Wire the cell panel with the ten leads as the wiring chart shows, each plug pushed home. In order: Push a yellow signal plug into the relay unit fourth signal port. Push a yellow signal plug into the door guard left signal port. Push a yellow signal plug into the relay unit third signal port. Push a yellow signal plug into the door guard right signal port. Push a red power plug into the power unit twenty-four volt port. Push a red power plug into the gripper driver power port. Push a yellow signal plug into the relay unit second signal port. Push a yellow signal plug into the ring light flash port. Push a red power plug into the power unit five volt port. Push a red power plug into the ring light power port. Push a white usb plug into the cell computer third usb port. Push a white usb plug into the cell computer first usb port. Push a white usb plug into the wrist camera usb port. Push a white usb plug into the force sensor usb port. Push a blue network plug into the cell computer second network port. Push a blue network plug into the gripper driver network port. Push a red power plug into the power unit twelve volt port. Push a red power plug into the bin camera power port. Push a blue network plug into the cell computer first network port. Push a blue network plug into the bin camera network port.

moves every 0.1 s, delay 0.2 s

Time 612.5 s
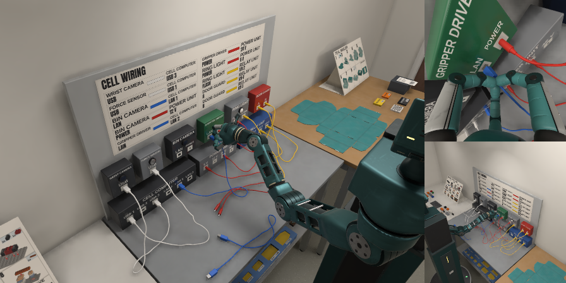C538 R505703512449567553552574457000t500494634i508505637m491505637e569702418

R493500506
hold
hold
hold
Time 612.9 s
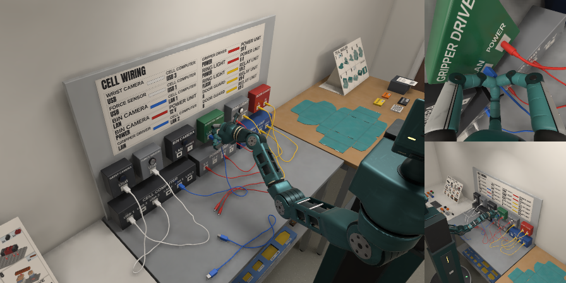C538 R504703513449568553552573457000t500494634i509505637m491505637e568701419

R498500501t500510493
R500500499t500506496i486492489m513492489
R501500498t500496500i498499496m502499496
R502499497t500487502i508504499m492504499
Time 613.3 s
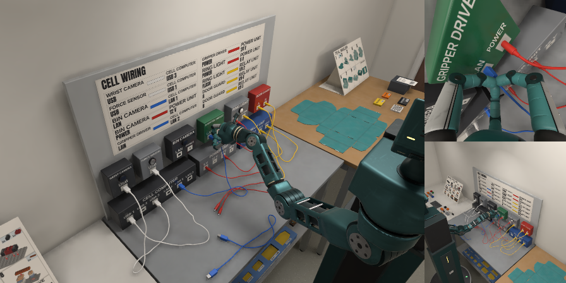C538 R504703513449567553552574457000t500494634i509505637m491505637e568701418

R504495495t500485502i509505499m491505499
R507492492t500490502i510506501m490506501
R509490490i505503501m496503501
R512489488i501501501
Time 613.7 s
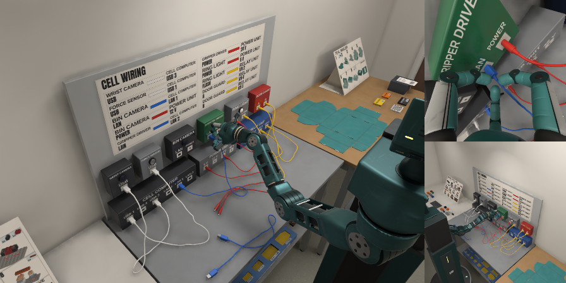C538 R505702511448567553552574457018t500481636i515509636m485509636e568702418

R518488482
R525489475
R529493470
R531498469
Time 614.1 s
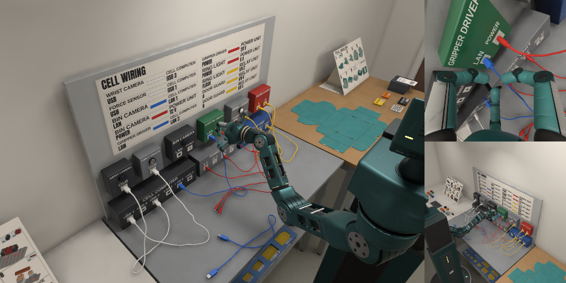C538 R512697505449567553552574457024t500480637i518510637m482510636e571706416

R527502472
R523503477499500499500
R516502484
R510501490
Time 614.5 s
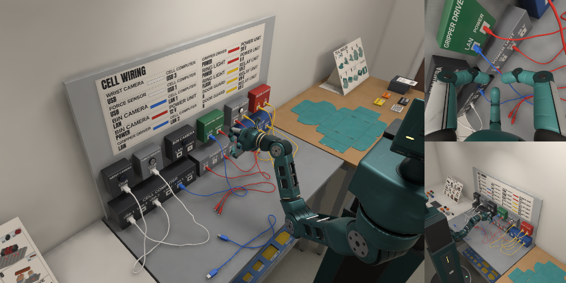C538 R524696492449567553552574457024t500480637i517510637m482510636e578715409

R504501495
hold
hold
hold
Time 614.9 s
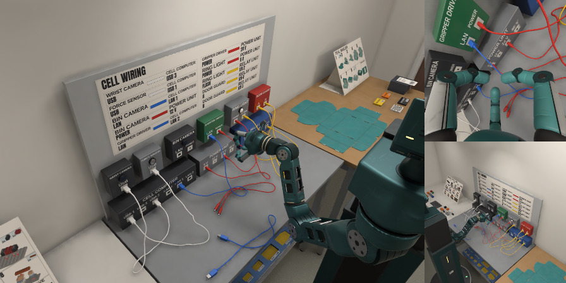C538 R528697489449568553552573457024t500480637i517510637m482510636e580719407

R503500493500499499500t500498500i502501500m498501500
R506500484498497496500t500497500
R509500471496494492500t500492500i507504500m493504500
R510501460494490489500t500498500i502501500m498501500
R504507450491485485500t500495500i505503500m495503500
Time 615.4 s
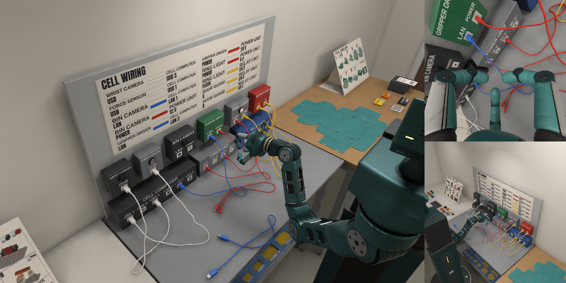C538 R530697484450571550557570457028t500478637i519511637m481511636e581719406

R494513447488481481500t500499500i501501500m499501500
R481519451486478480500t500493500i506504500m494503500
R469524456484476481500t500499500i501501500m499501500
R462527461483476482500t500495501i505503502m495503502
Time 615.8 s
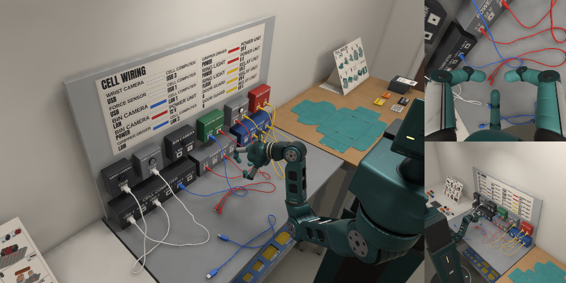C538 R530701462460587529580549466038t500473637i523513637m476514636e579718408

R459528465483476484500t500493507i509505510m492505510
R456528473484478488500t500485515i513508515m490506514
R455530481486481491500t500483514i514508512m489506511
R467535489490487494500t500482508i515508506m485509507
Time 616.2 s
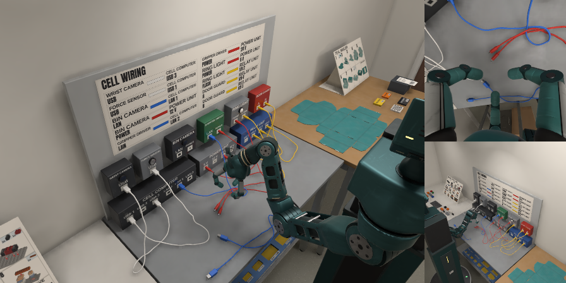C538 R515714444480598496598519490055t500465641i531518643m469518643e567712408

R482538496494493498500t500485502i515509502m483510503
R494530499498497500500t500484499i516509500m482511501
R499519500t500486499i512507500m487507500
R500508500t500491500
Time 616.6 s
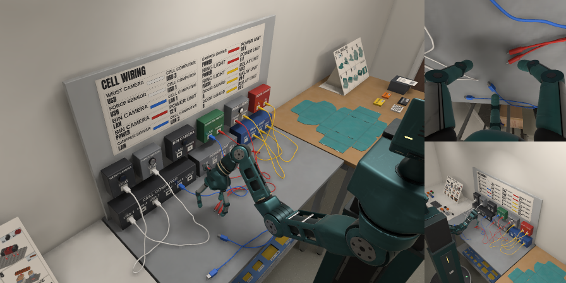C538 R503729439491597480599511505098t500443653i550529653m451528653e559709407

R500503500
hold
hold
hold
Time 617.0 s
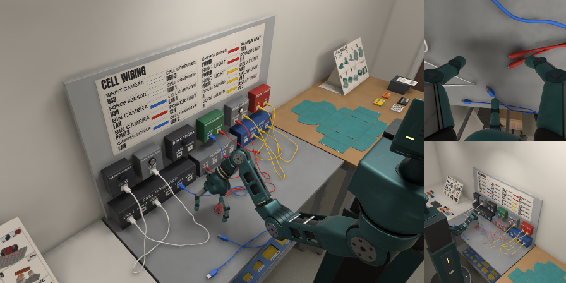C538 R503732439490598480599511506119t500432653i559534653m441534653e560711405

hold
R500505500
R500511500
R499514500
R499513500
R500510500
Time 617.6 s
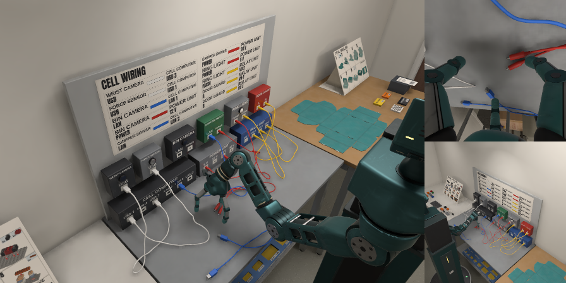C538 R503735439490598480599511506120t500432653i559534653m441534653e560712404

R501507500
R505504498
R510502495
R513502493499500500500
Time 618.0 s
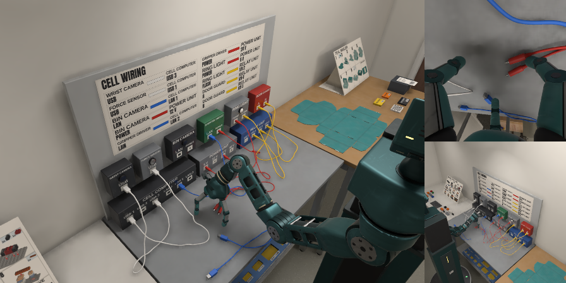C538 R503739439490598480599511506120t500432653i559534653m441534653e561713403

R513502493
R513502493
R510501494
R501498498
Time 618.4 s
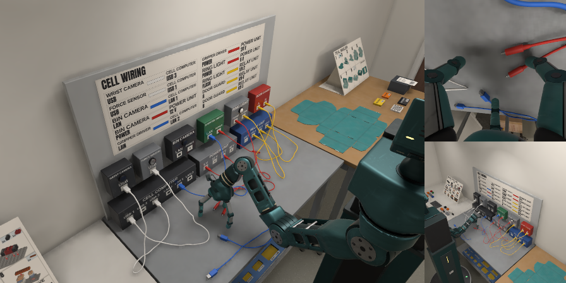C538 R507739437490598481599511506120t500432653i559534652m441534653e564716401

R493493501
R492484500
R496477497
R498473496
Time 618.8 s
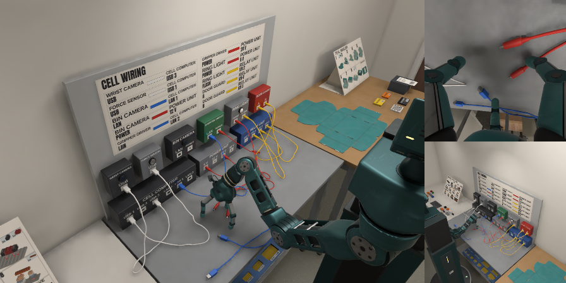C538 R508738436490598480599511506120t500432653i560534652m441534653e564716401

R499474496
R499481497
R499488498
R499494499
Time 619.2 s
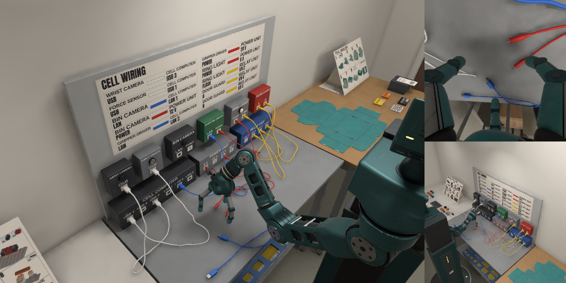C538 R507727435490598480599511506120t500432653i560534652m441534653e561712404

hold
hold
hold
B494500500
B483500500
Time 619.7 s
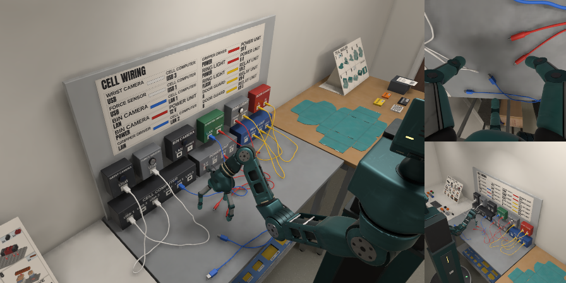C538 R506724434490597480599511506120t500432653i560534652m441534653e560711405

B471500501
R503499503 B461500502
B452500502
B445500502
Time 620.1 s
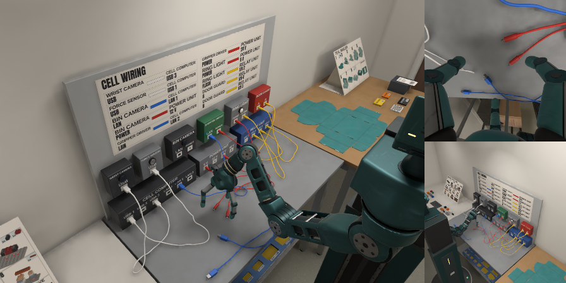C538 R511724438490598480599511506120t500432653i560534652m441534653e565711410

B439500503
B435500503
B435500503
B436500503
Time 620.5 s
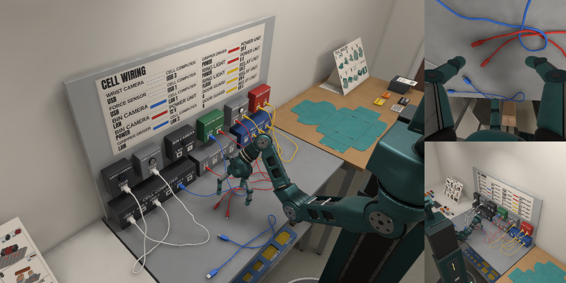C538 R527724455490598480599511506120t500432653i560534652m441534653e581711426

B439500503
B445500502
B453500502
B462500501
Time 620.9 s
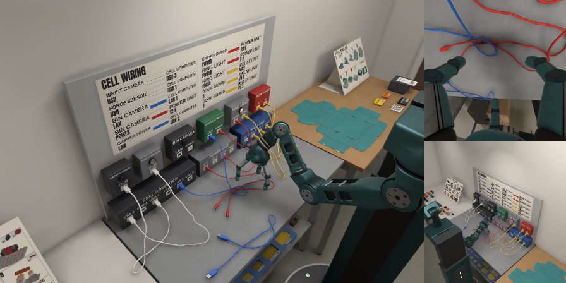C538 R547724474490597480599511507120t500432653i560534652m441534653e600711446

B473500501
B484500501
hold
hold
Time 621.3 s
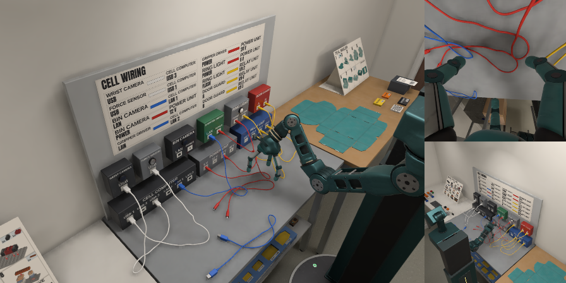C538 R558724487490597479599511507120t500432653i560534652m441534653e612711458

hold
hold
hold
hold
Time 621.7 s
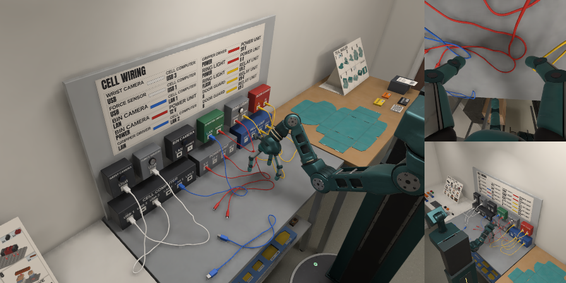C538 R559724487491597480599511508120t500432653i560534652m441534653e613711459

hold
hold
Rt500507500i496498500m504498500
Rt500513500i491495500m509495500
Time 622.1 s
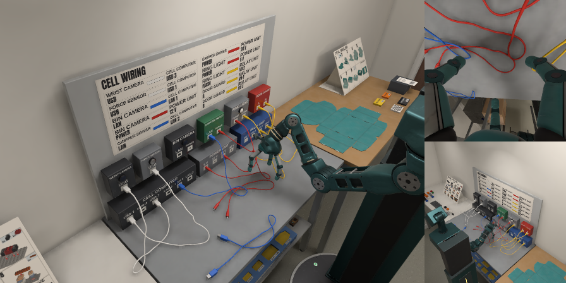C538 R559724487491597480599511508120t500432653i560534652m441534653e613711459

Rt500513500i490494500m510494500
Rt500507500i490494500m510494500
Rt500503500i490494500m510494500
Rt500502500i490494500m510494500
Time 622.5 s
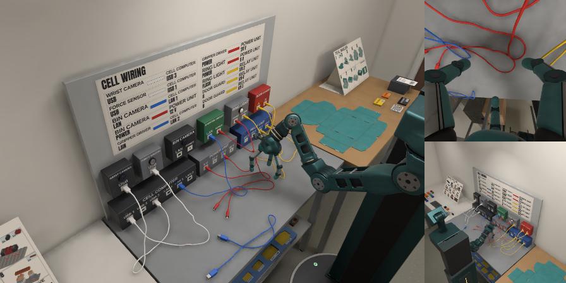C538 R559724487491597480599511508101t500443653i552530652m448530653e613711459

Rt500504500i490494497m510494496
Rt500507500i490494492m510494491
Rt500511498i490494488m510494487
Rt500512493i489494487m510494488
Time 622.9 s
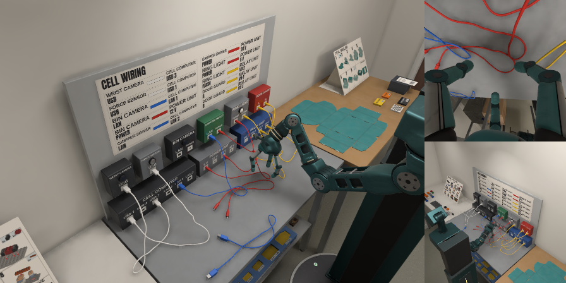C538 R559724487491597480599511508080t500447653i540523652m460523652e613711459

Rt500512488i490494491m510494492
Rt500512487i491495496m509495497
Rt500511491
Ri495497500m505497500
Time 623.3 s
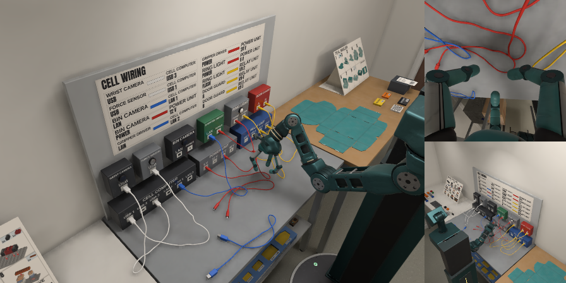C538 R559724487491597480599511508050t500462646i527515638m474515638e613711459

Rt500505499i496498500m504498500
Rt500504500
Rt500504500
Rt500505500
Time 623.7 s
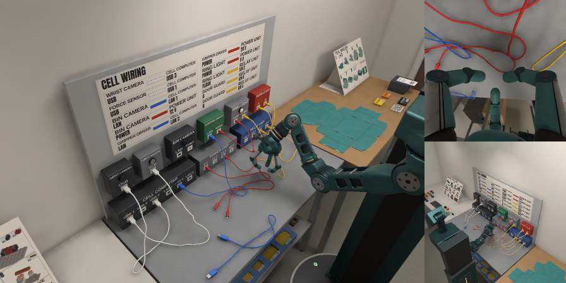C538 R559724487491597480599511508032t500473637i520511637m481511637e613711459

R499498498500499500500t500504499i498499499m502499499
R495493495499497501500t500501500i499500500m500500499
R488486489498493503500t500501500
R479480480497487506500t500501500m499500500
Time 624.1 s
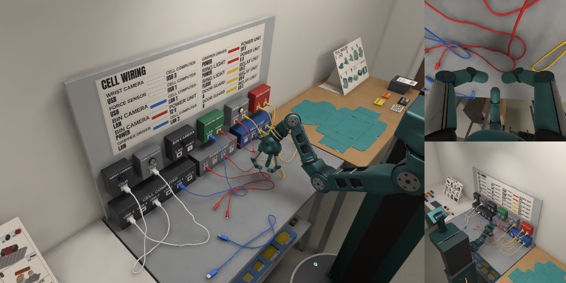C538 R559724487491597480599511508026t500478637i518510637m482510637e613711459

R470479471497480509500
R462486464496473513500
R457494460495469516500
R455502460495468518500
